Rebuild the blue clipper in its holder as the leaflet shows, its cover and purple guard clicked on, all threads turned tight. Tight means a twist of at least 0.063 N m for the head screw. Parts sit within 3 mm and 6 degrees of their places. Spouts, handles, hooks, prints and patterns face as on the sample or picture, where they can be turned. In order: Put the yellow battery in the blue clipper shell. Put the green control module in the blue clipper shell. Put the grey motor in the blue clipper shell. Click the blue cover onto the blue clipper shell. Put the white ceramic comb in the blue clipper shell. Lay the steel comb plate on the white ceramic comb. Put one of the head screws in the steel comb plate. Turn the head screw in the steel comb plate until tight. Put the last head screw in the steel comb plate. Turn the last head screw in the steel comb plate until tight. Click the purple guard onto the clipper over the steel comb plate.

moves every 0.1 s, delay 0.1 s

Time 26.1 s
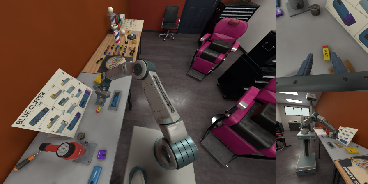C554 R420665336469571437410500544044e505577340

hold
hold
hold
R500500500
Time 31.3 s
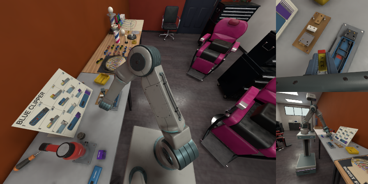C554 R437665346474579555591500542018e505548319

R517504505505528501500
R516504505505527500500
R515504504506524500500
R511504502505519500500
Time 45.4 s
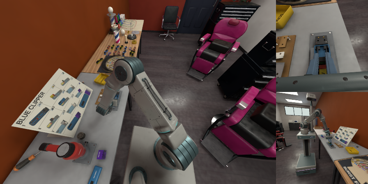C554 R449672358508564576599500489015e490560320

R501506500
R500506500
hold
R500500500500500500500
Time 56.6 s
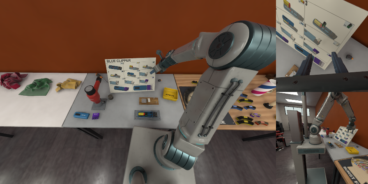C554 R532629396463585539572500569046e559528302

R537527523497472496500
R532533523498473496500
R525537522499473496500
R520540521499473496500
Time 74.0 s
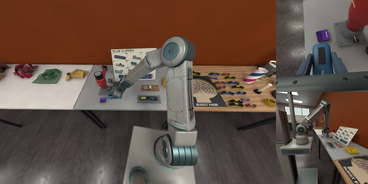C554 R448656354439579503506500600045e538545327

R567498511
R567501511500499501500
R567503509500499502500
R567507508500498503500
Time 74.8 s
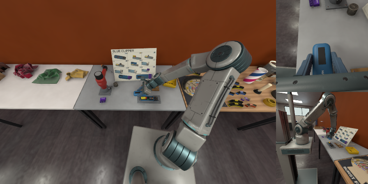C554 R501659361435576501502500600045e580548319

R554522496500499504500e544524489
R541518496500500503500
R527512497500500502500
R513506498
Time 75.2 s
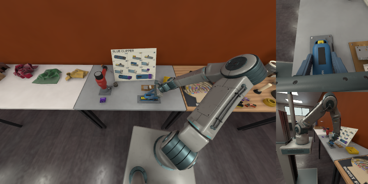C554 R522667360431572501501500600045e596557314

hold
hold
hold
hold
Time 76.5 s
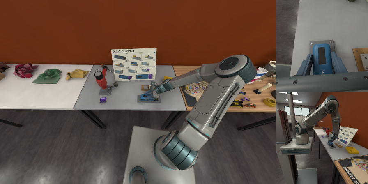C554 R513670360431572501501500600045e594560320

R500500500
hold
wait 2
R501501500
R501503500
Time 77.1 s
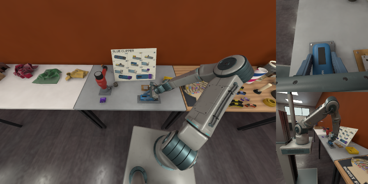C554 R512671360431572501501500600045e593561321

R500505500
R500506500
R500506500
R500506500
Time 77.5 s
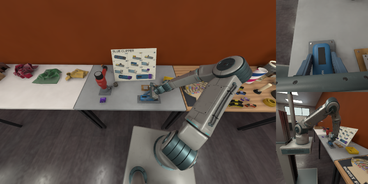C554 R512673360431572501501500600045e594562321

R500506500
R500506500
hold
R500500500
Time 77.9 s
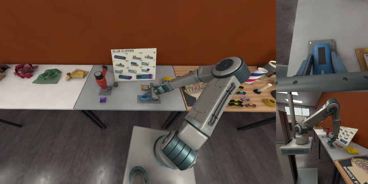C554 R512674360430572500501500600045e594564323

hold
hold
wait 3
R500502500
R500504500
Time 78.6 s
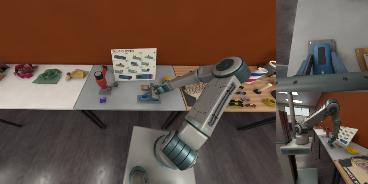C554 R512674360430572501501500600045e594563322

R500505500
R500507500
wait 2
R500508500
R500509500
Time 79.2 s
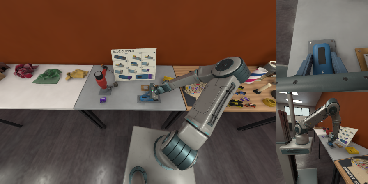C554 R512674360430572501501500600045e594563323

R500510500
R500510500
hold
hold
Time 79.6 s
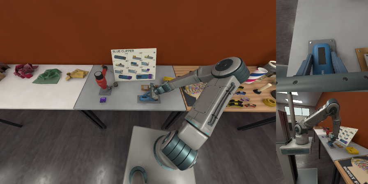C554 R512674360430572500501500600045e594564323

R500507500
R500504500
R500501500
R500499500
R500498500
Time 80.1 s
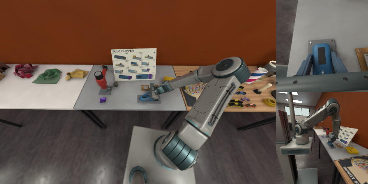C554 R512674360430572500501500600045e594563322

hold
hold
hold
R500501500
R500502500500500500512
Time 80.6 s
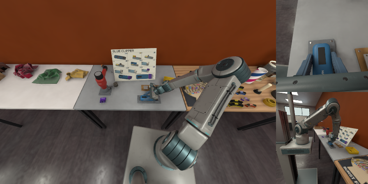C554 R512673360431572501501500600045e594563322

hold
hold
hold
hold
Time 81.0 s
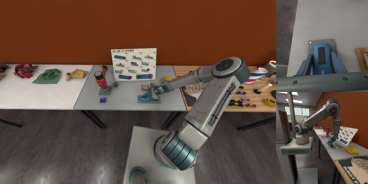C554 R512674360430572500501500600045e594564322

hold
hold
hold
R500498500
R500491500
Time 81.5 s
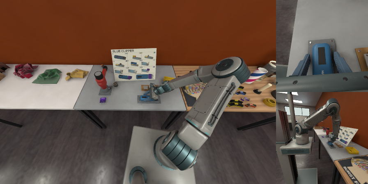C554 R512674360430572501501500600057e594563322

R502482503
R511476517500499502500
R522476533500498504500
R532484547500497506500
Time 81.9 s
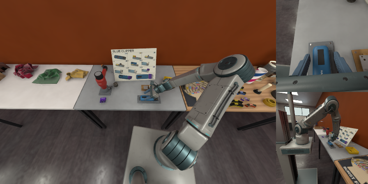C554 R513668362430571500500500600057e593559320

R535494553500497506504
R534503553499498506500e509534518
R531507549499498505500
R524507537500499504500
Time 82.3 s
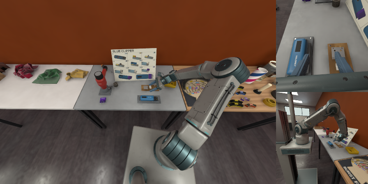C554 R526664382424566497497500600061e595566324

R516505525501499503500
R507502512
R502501505
hold
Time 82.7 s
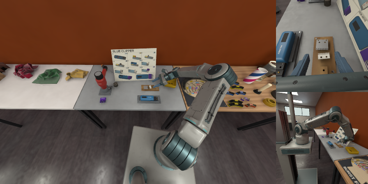C554 R533666394421562496495500600061e596576329

hold
hold
R496504500
R492510500
R488516500500499500500
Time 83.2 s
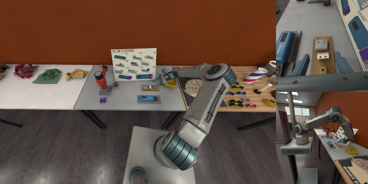C554 R533667394422562496495500600061e596576329

R488519501
R490517501
R493514500
R497507500
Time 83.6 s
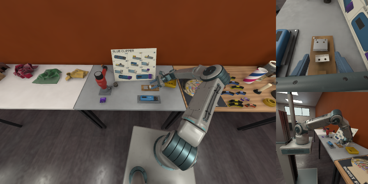C554 R528674394422562496494500600061e594581332

R499503500
hold
R500500499500500500460
R500500499500500500460
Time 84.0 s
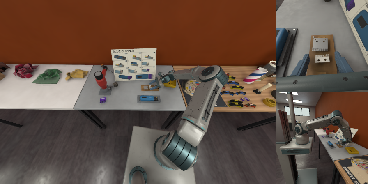C554 R527675394422562496494500600061e594582333

R500500500500500500460
R500500500500500500490
R500500500499500500490
R500500500500500500490
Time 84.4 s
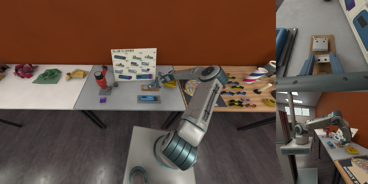C554 R527675394422562496494500600036e594582333

R500500500500500500500
hold
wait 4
R500495499500498500500
R501490498500494500500
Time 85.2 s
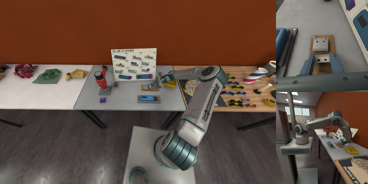C554 R527675394422562495494500600036e594582333

R503489494500486499500
R504493491500479499500
R505495489500474499500e486511513
R506495488500472499500
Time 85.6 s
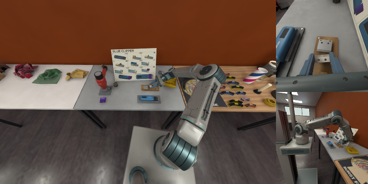C554 R528672392424563483478500597036e591581335

R507494487500471498500
R507494487500471498500
R507495487500471499500
R508495487500471499500
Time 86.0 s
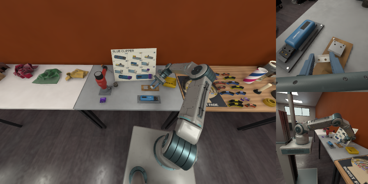C554 R531670387437564455442500581036e584585340

R508494488500471499500
R508494488501471499500
R509495488500471499500
R510495488500471499500e483501506
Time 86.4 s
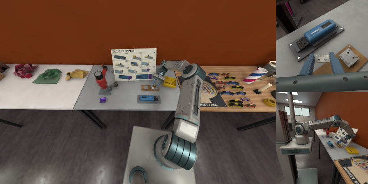C554 R534668382460565435415500552036e575588345

R508495488500471500500
R508495488501471500500
R508495488500471500500
R508496489500471499500
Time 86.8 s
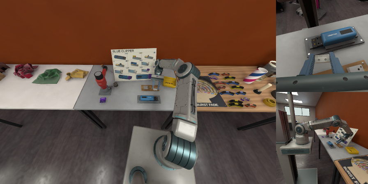C554 R538666377489565425401500515036e568587347

R508497489500471499500
R508497489500471500500
R508497489500471500500e491485497
R506499489500471500500e493485496
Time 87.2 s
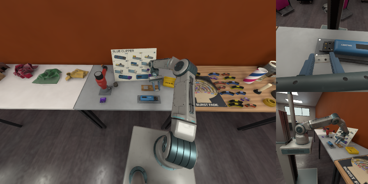C554 R541664373519566427403500475036e562581347

R505500489500471500500e493484495
R504500489500471500500e492484495
R504501490500471499500
R503502490500471499500
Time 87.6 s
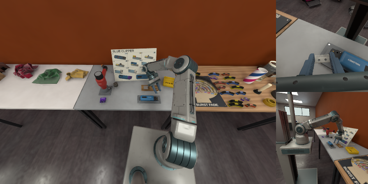C554 R544664368546566440421500438036e559575345

R501503490499471499500
R500504490499472499500
R498506490499472499500e492489496
R497507490500472499500e492491497
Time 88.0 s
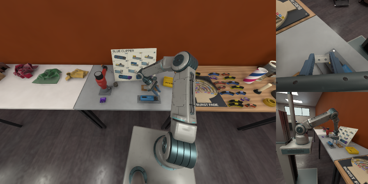C554 R545666364567565463452500412036e555569343

R496508491500473498500e491494498
R495508492500475498500
R495507494499481499500
R496504496499487499500
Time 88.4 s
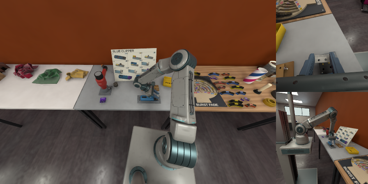C554 R543669361577563490487500401036e551566342

R499502498500494499500
hold
R500500500500500500500
hold
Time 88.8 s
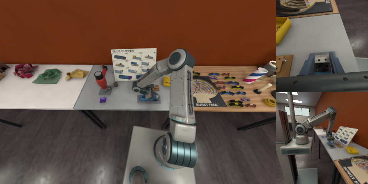C554 R543670359578562499499500400036e549565342

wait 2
R500501500
R501504500
R502506499
R502506499
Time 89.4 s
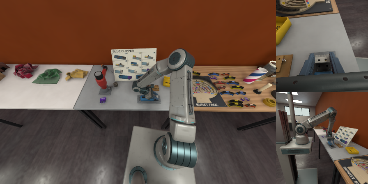C554 R543670360578562499499500400036e549566342

R501505500
R500506500
R500506500
R500506500
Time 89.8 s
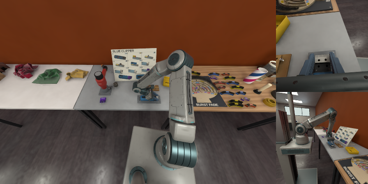C554 R543673359578562499499500400036e549567343

R500506500
hold
R500500500
hold
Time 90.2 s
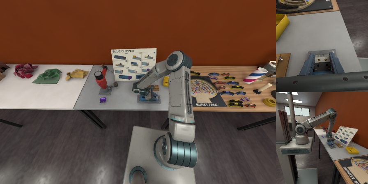C554 R543674360579561499499499400036e548569344

hold
hold
hold
hold
R500500500500500500512
